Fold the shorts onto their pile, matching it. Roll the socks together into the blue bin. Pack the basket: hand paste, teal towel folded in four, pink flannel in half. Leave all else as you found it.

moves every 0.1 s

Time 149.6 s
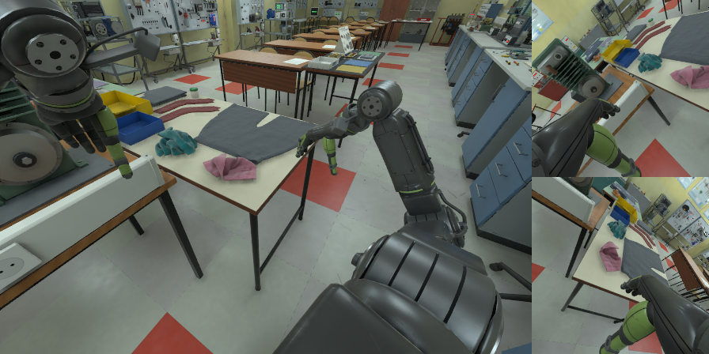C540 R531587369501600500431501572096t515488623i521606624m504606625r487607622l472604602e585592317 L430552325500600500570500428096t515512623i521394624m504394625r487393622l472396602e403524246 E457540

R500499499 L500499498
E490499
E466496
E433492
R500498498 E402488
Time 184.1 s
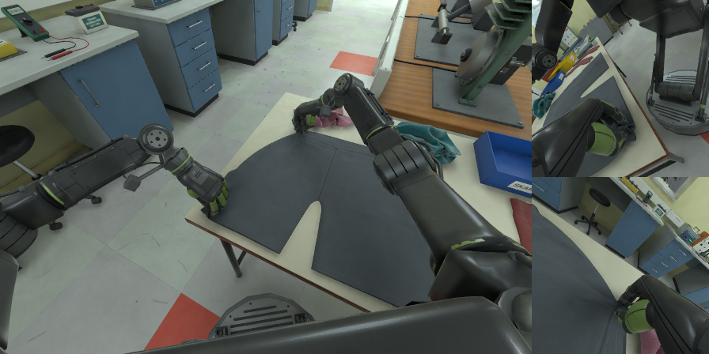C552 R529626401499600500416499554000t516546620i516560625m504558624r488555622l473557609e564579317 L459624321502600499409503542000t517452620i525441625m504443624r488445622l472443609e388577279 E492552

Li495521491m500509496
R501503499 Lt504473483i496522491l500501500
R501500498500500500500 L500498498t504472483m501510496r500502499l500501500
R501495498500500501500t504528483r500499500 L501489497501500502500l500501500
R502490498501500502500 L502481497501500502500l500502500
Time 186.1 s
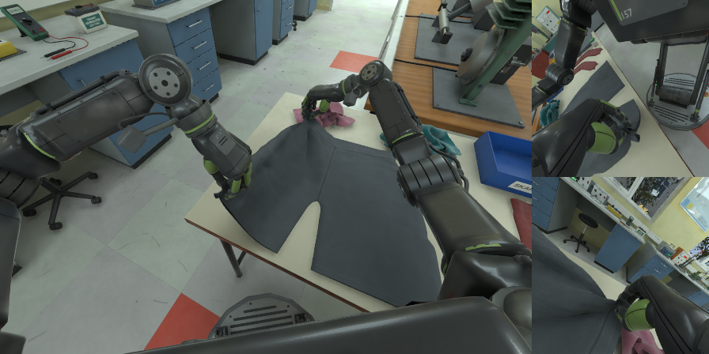C552 R533609398480597509418478553000t518550619i519562626m504554623r488553622l472554609e577583311 L476589312485599506410484542000t518451621i531443625m503444624r487448622l472446609e398558292 E492552

R504494496501500503500 L516486491502500502500
R503495496501500503500 L515487492501500502500
R502495497 L510491495
R501497498
hold
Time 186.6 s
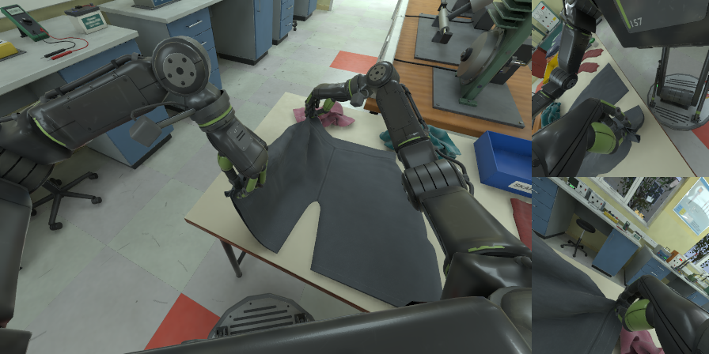C552 R535607397476596511420474553000t518550619i519562626m504554623r488553622l472554609e578584310 L483584310482598508411481541000t518451621i531443625m503444624r487448622l472446609e403554296 E492552

L499499498501500500500
L499499498
hold
hold
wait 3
B499499500
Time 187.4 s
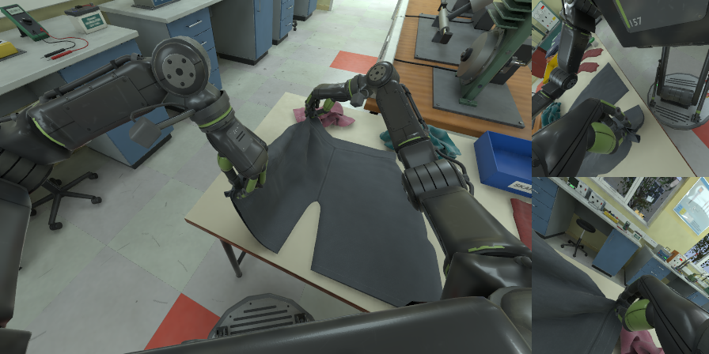C552 R535607397476596511419474553000t518550619i519562626m504554623r488553622l472554609e579584310 L483584310482598508411480541000t518451621i531443625m503444624r487448622l472446609e403554296 E492552

B496494500
B489483500
B481471500
L506498497500500501500 B474461501
B469454500
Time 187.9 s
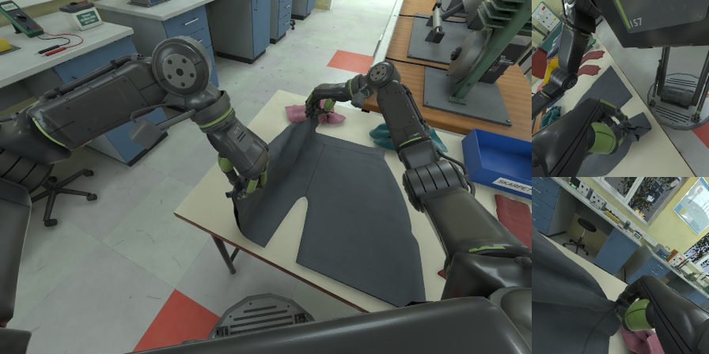C552 R536607396476596511419474553000t518550619i519562626m504554623r488553622l472554609e581584309 L483584309483598508411481541000t518451621i531443625m503444624r487448622l472446609e405554296 E492552

B467450500
B468451500
B471455501
L496500501 B474462501
B481471500
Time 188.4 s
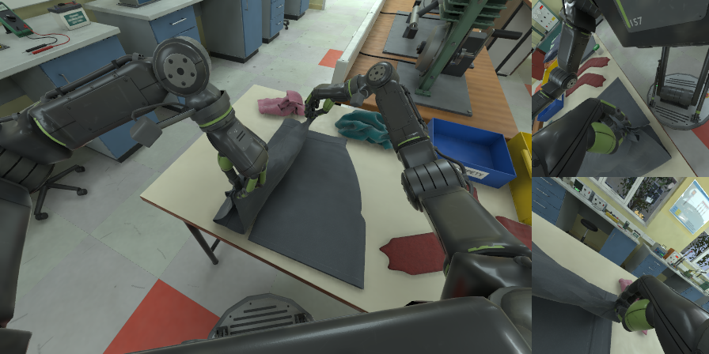C552 R534607397475596511420473553000t518550619i519562626m504554623r488553622l472554609e577584310 L482584310482598508411480541000t518451621i531443625m503444624r487448622l472446609e402554296 E492552

B488482500
hold
hold
L497499500
hold
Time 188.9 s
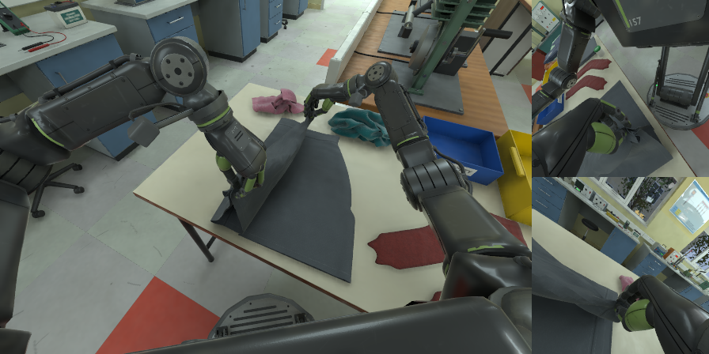C552 R534607397476596511419474553000t518550619i519562626m504554623r488553622l472554609e579584310 L482584310482598508411481541000t518451621i531443625m503444624r487448622l472446609e403554296 E492552

hold
hold
hold
hold
hold
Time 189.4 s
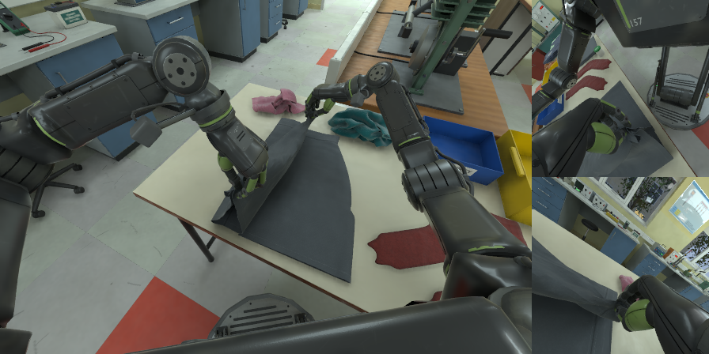C552 R535607397476596511420474553000t518550619i519562626m504554623r488553622l472554609e579584310 L483584310482598508411480541000t518451621i531443625m503444624r487448622l472446609e403554296 E492552

hold
hold
hold
R499498499 B500499500
R497499500 B499498500
R495499501 B497496500
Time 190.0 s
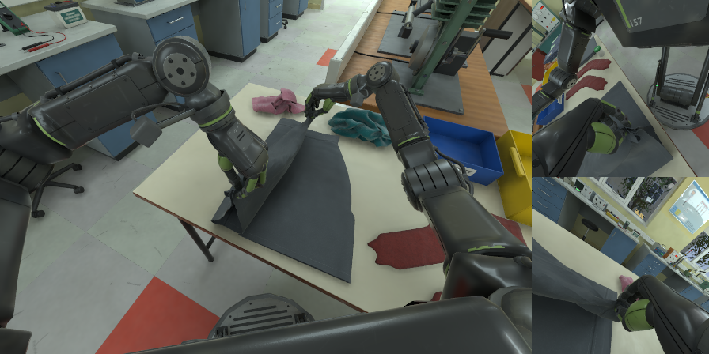C552 R534607397476596511419474553000t518550619i519562626m504554623r488553622l472554609e579584310 L483584310482598508411481541000t518451621i531443625m503444624r487448622l472446609e404554296 E492552

R493498501 B496495500
R492497502 B495493500
R491498503 B495491500
R489499504 B494490500
R488499504 B493489500
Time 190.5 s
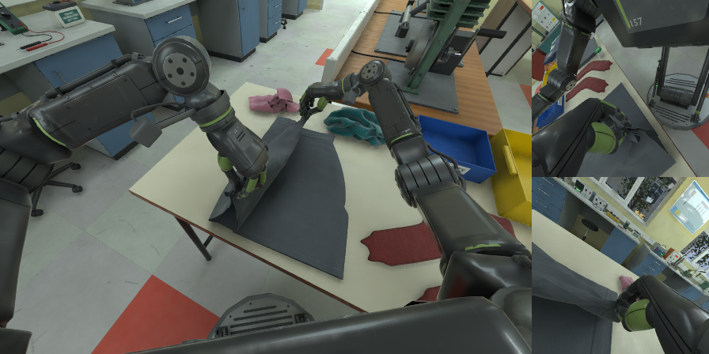C552 R530607399476596511419474553000t518550619i519562626m504554623r488553622l472554609e575583312 L483584310482598508411480541000t518451621i531443625m503444624r487448622l472446609e404554296 E492552

R487499504 B492488500
R485498505 B492488500
R485498505 B492487500
R484498505 B491486500
R486498506 B491487500
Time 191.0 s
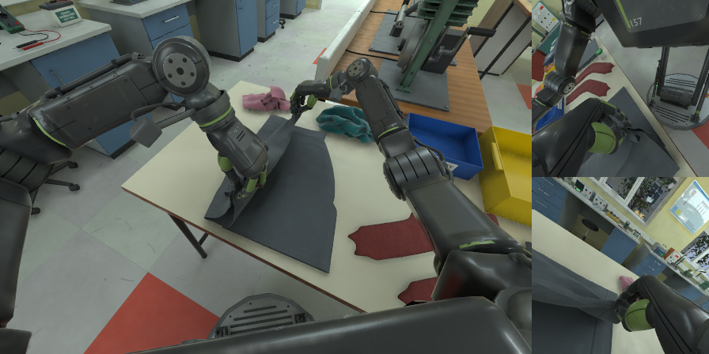C552 R522607402476596511419474553000t518550619i519562626m504554623r488553622l472554609e569580315 L483584310482598508411480541000t518451621i531443625m503444624r487448622l472446609e404554296 E492552

R485499505 B492487500
R485498504 B492487500
R485499505 B492487500
R487499505 B492488500
R488497504 B493489500
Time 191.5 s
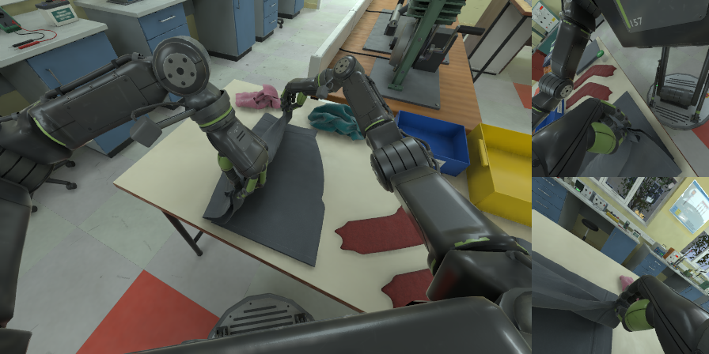C552 R515607406476596511419474553000t518550619i519562626m504554623r488553622l472554609e562577318 L483584310482598508411480541000t518451621i531443625m503444624r487448622l472446609e404554296 E492552

R490498503 B494491500
R491498503 B495492500
R492499502 B496494500
R494499501 B497495500
R496498500 B498496500
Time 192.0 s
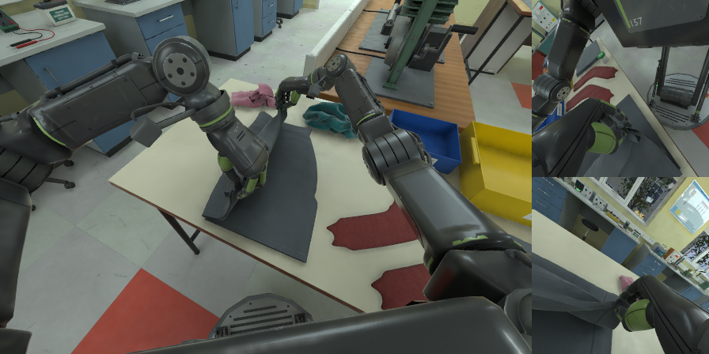C552 R510607408476596511419474553000t518550619i519562626m504554623r488553622l472554609e557574319 L483584310482598508411480541000t518451621i531443625m503444624r487448622l472446609e404554296 E492552

R497498499
hold
hold
hold
hold
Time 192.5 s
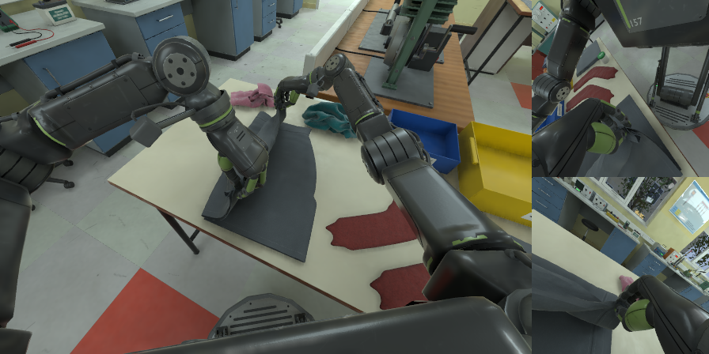C552 R510607408476596511419474553000t518550619i519562626m504554623r488553622l472554609e557573319 L483584310482598508411481541000t518451621i531443625m503444624r487448622l472446609e404554296 E492552

hold
hold
E500502
E500509
E500517
E500517
